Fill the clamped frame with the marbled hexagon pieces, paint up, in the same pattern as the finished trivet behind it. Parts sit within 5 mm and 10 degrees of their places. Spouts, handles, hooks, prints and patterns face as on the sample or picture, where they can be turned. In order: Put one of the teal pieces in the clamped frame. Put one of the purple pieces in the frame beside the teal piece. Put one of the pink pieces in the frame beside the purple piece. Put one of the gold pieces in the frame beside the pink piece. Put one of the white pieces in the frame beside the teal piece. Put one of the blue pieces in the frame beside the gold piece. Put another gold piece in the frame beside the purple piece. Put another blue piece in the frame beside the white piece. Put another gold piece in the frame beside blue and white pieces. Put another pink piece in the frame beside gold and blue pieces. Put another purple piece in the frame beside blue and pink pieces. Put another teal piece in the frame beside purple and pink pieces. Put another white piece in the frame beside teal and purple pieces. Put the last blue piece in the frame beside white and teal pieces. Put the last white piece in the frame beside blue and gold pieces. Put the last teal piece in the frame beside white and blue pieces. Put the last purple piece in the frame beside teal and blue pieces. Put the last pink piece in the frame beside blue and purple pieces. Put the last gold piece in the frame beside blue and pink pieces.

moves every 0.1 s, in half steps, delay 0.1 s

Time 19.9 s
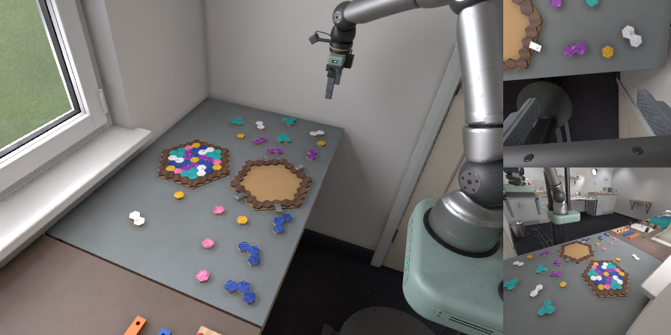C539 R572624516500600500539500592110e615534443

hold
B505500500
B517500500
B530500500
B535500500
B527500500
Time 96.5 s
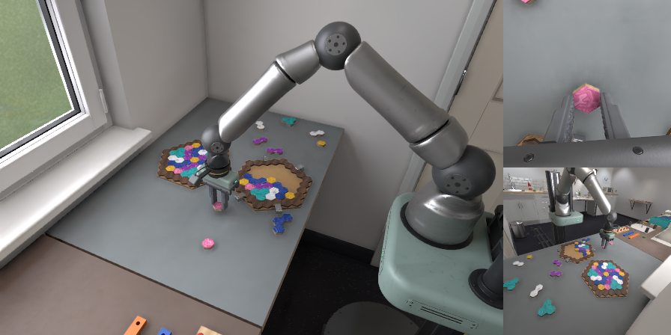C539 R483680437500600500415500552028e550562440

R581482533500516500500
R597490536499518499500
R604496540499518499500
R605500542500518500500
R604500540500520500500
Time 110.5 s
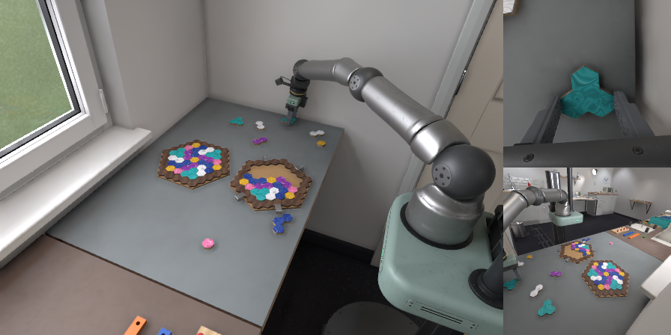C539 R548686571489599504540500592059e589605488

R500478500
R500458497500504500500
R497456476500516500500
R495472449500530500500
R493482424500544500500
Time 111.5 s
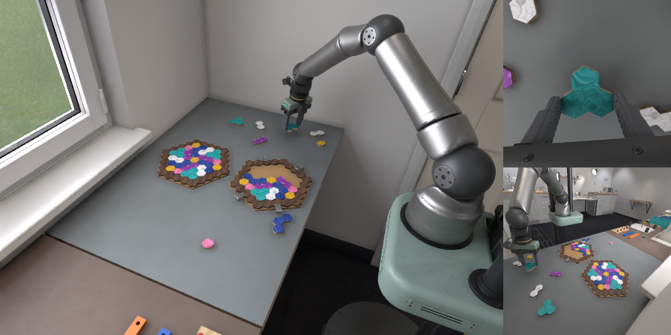C539 R546677542493599511585500552059e586566474

R494500400499560499500
R494500400499560499500
R494500400499560499500
R494500400500560500500e461466435
R494500400500560500500
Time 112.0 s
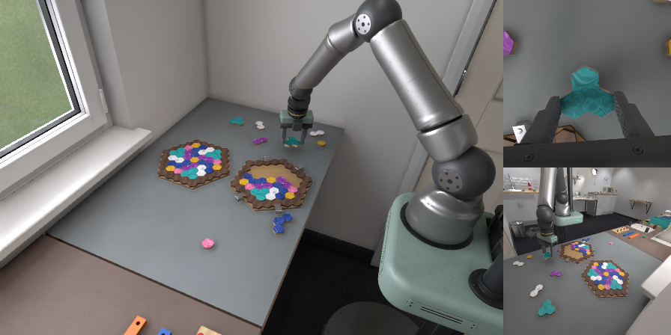C539 R544677516500599512600500503059e574552455

R494500400499560499500
R492502398499560499500
R494502400500558500500
R495504398500558500500
R494506403500558500500
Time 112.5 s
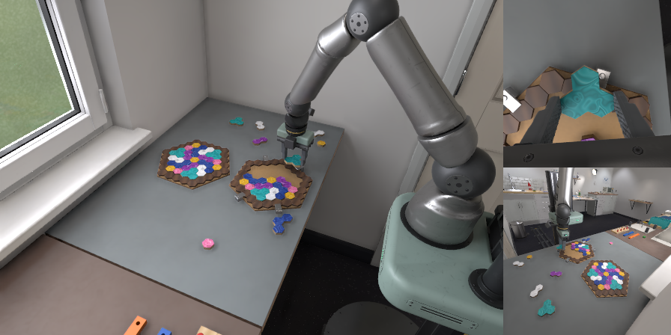C539 R543677486507599510583500444059e564545436

R495514420500548500500
R496520445500534500500
R499516472497518500500
hold
hold
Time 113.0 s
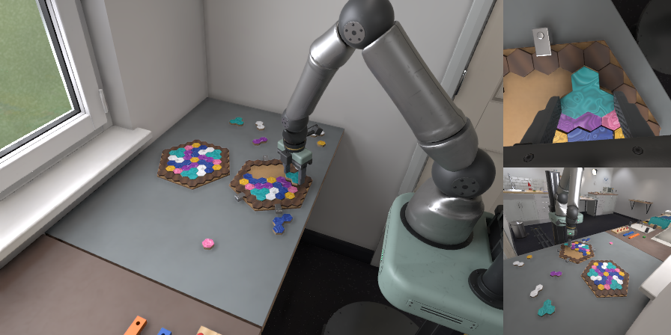C539 R542681470510599507560500420059e557545424

hold
hold
R500504500
R500508500500498500500
R501510501
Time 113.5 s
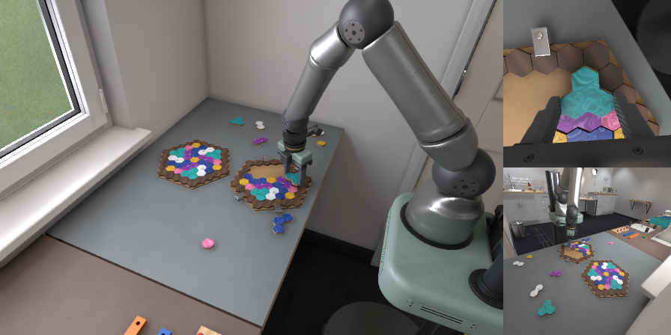C539 R542681470509599507560500420059e557545424

R501508501
R497504500
R493502499
R494504497
R499506499
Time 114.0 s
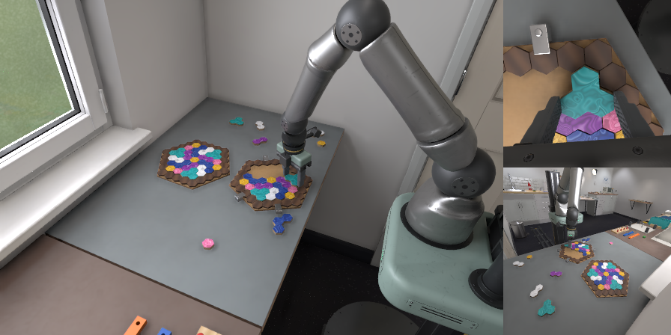C539 R541683470509599507561500420059e556546425

R503508500
R504508501
R503506500
hold
hold
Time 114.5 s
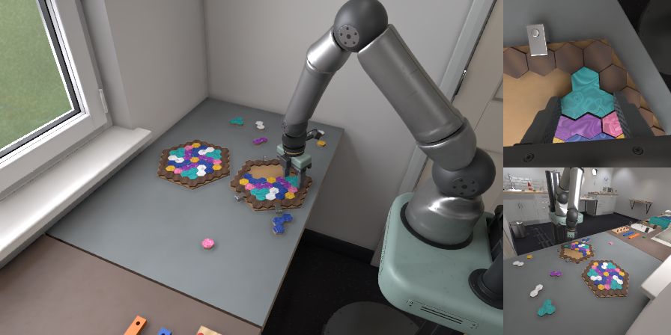C539 R541684470509599507561500420059e556547426

R500500500500500500510
R500500500500500500506
hold
hold
hold
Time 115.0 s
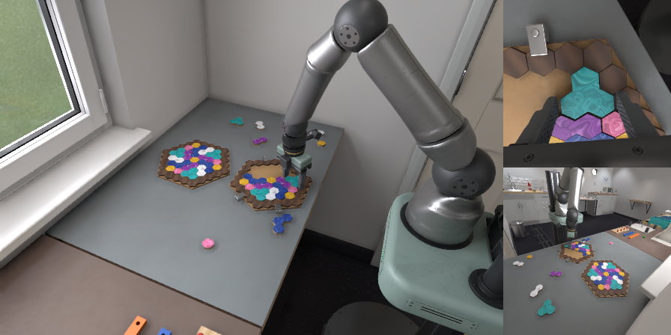C539 R541684470509599507561500420065e556547426

hold
R500486500
R502472504500498500507
R511472526500488500500
R521478557499476501500
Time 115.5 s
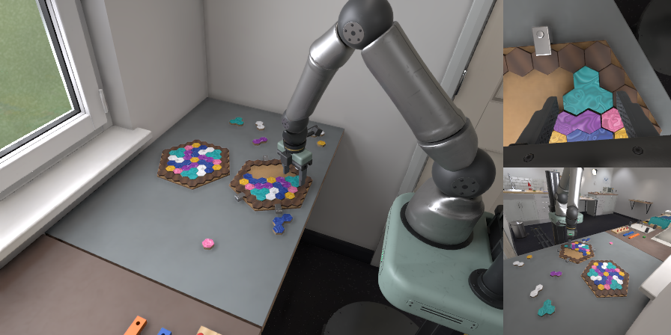C539 R542681471509599507562500422072e557545425

R531486582497464503500
R537492596497458503500
R540498601497456503500
R540500601496456502500
R540500601496456502500
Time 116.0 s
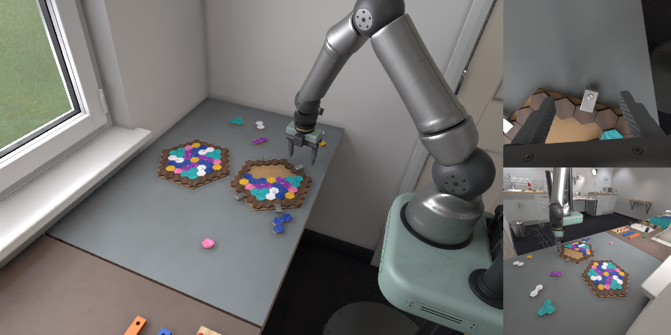C539 R550678492505600507584500445072e568545441

R539500600496456502500
R539500600496456502500
R539500600496454502500
R542500600496454502500
R542502600496456502500e557544565
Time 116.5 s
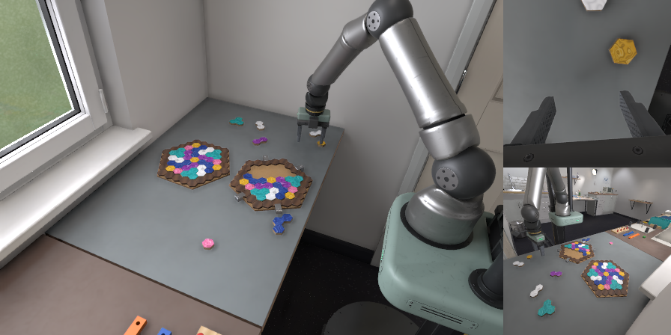C539 R562678523501600503599500490072e582552461

R540504601497456500500
R539508597497458500500
R529514575497466500500
R522520550499476499500
R510514525500488500500
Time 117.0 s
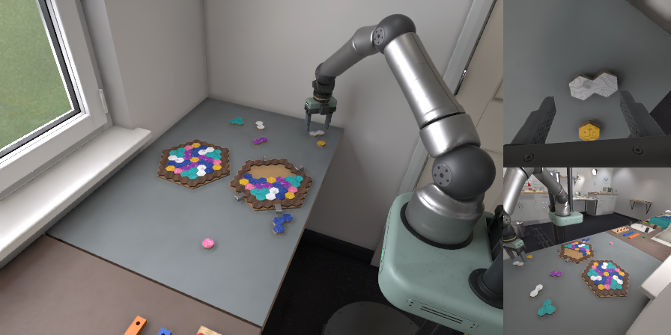C539 R572680547500600500596500526072e594567477

hold
hold
R500500500
hold
R501508499
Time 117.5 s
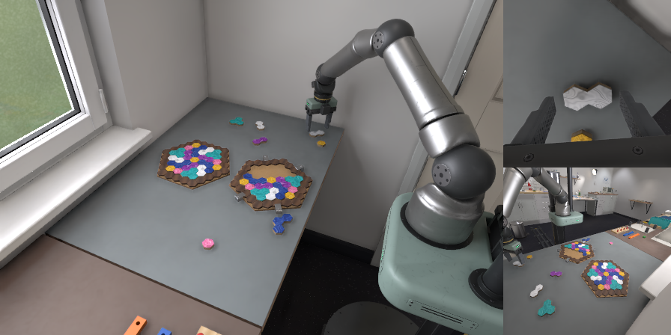C539 R572682549500600500596500530072e596570479

R500516497
R500522497500498500500
R500520500
R500514500
hold
